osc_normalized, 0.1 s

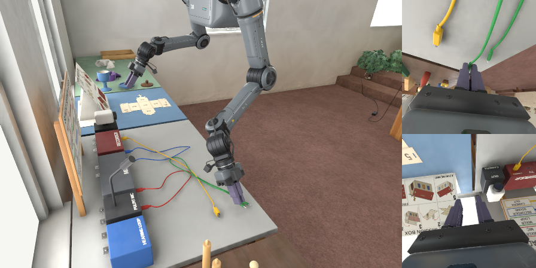R 376 -281 238, 57 5 -82, -9 100 0, 33. L 147 535 52, -18 52 -84, -94 -33 0, 8. Base. Camera 546 1112 699, -35 -80 -49, -92 39 2

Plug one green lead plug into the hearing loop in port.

[0.000, 0.000, 0.000, 0.000, 0.000, 0.000, 0.30, 0.055, 0.011, 0.060, -0.001, -0.001, -0.111, 1.00, 0.000, 0.000, 0.000]
